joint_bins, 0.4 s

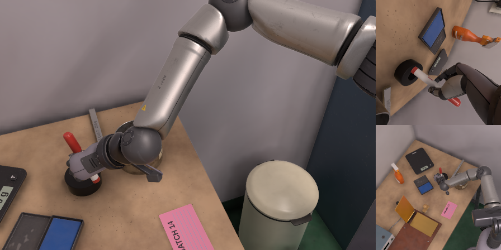R joints 111 69 37 96 -150 -60 35, 498 -484 872, -11 -81 -57, 98 0 -20, 5, tips 13 28 104, 13 52 105, 6 38 53, -8 36 47. Torso joints 768. Camera 615 81 1525, -39 -58 -72, -83 55 0

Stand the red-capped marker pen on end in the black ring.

96 94 126 99 110 84 175 0 128 128 128 128 128 128 128 128 128 128 128 128 128
